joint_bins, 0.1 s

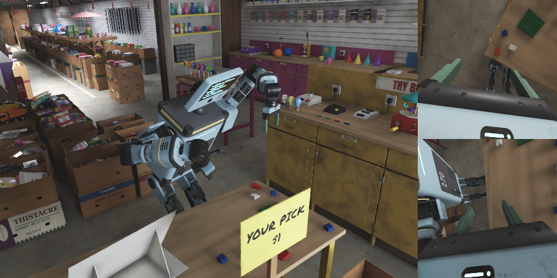R joints 153 61 -112 86 -34 104 -45, 448 -326 340, -37 54 -76, 87 -10 -49, 62. L joints 6 140 42 109 134 -82 45, 434 249 362, 1 0 -100, 0 -100 0, 110. Torso joints 366. Base. Camera 1259 -1221 984, -61 70 -38, 76 64 -4

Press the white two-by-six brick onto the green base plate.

128 127 128 127 128 128 128 143 127 128 128 127 128 128 128 255 128 128 136 128
